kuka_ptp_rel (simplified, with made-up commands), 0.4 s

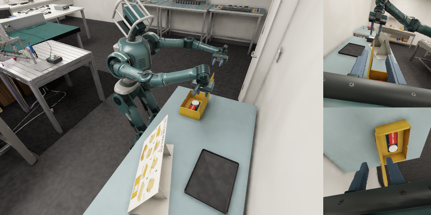R joints 95 22 -69 39 -81 101 -69, 621 -186 303, -1 42 -91, -100 0 1, 38. L joints 87 35 -94 41 3 84 84, 614 171 327, 0 -100 1, -100 0 -1, 38. Torso joints 392. Base. Camera 788 -1042 926, -35 67 -66, 89 45 -1

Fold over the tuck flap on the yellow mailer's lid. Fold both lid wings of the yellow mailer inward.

R: PTP_REL {A1 -0.19, A2 0.11, A3 0.21, A4 0.34, A5 -0.16, A6 -0.05, A7 0.16}
L: PTP_REL {A1 -0.36, A2 0.08, A3 0.78, A4 0.12, A5 -0.64, A6 -0.06, A7 0.14}
SET_torso({t1 -36.4})
